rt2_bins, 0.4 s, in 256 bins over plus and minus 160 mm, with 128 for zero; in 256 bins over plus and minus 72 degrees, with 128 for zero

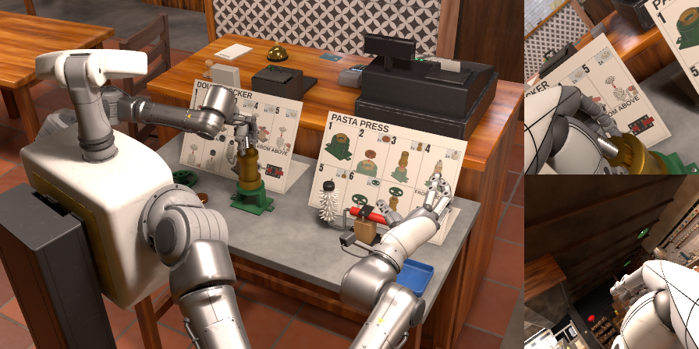R 452 -436 447, 79 62 2, 55 -71 43, 104, tips 9 -10 133, 25 112 135, 7 113 135, -11 113 131. L 635 219 210, -1 1 -100, -95 -31 0, 31, tips 15 -26 134, 26 -74 136, 7 -74 135, -11 -44 66. Base. Camera -428 -936 1174, 58 59 -56, 69 -72 -6

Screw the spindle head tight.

0 128 129 128 128 128 128 0 128 128 128 128 128 128 128 128 128 128 128 128 128 129 128 128 128 52 214 128 127 128 128 128 128 128 128 128 128 127 125 128 128 128
